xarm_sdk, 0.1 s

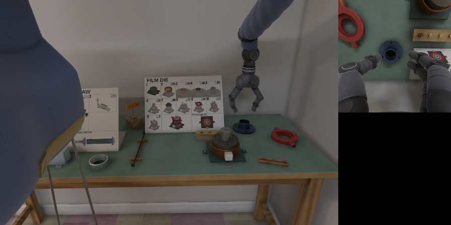R 840 -635 957, -1 1 -100, -9 100 1, 69, tips 0 -47 177, 15 45 178, -15 45 178. Base. Camera -254 -434 1410, 90 15 -41, 15 -99 -4
arm.set_servo_cartesian([840.4, -635.0, 956.7, 179.4, -0.7, -175.0])
arm.set_gripper_position(388)
arm.move_thumb(0.0, -46.7, 176.7)
arm.move_index(15.2, 45.2, 178.1)
arm.move_middle(-15.2, 45.4, 177.9)
base.move(0.0, 0.0, 0.0)

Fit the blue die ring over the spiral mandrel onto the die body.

arm.set_servo_cartesian([863.0, -645.6, 924.8, 180.0, -0.2, -175.0])
arm.set_gripper_position(391)
arm.move_thumb(0.0, -46.9, 176.7)
arm.move_middle(-15.2, 45.7, 177.9)
base.move(0.1, 0.0, 0.0)
